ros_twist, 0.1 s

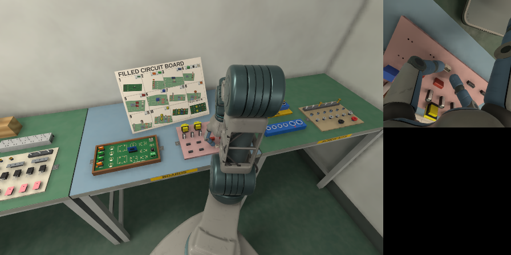R 358 -296 801, 3 -1 -100, 48 88 0, 21, tips 0 -20 157, 124 0 139, 0 20 158, -124 0 138. Base. Head -37 45. Camera 5 114 1436, 56 -42 -71, -60 -80 0

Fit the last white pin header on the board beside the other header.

twist: {linear: {x: 0.003, y: 0.002, z: -0.031}, angular: {x: 0.00, y: 0.00, z: 0.00}}
gripper: {position: 0.021}
thumb: {thumb_x: 0.000, thumb_y: 0.000, thumb_z: 0.000}
index: {index_x: 0.000, index_y: 0.000, index_z: 0.000}
middle: {middle_x: 0.000, middle_y: 0.000, middle_z: 0.000}
ring: {ring_x: 0.000, ring_y: 0.000, ring_z: 0.000}
cmd_vel: {linear: {x: 0.000, y: 0.000}, angular: {z: 0.00}}
head: {pan: 0.00, tilt: 0.00}
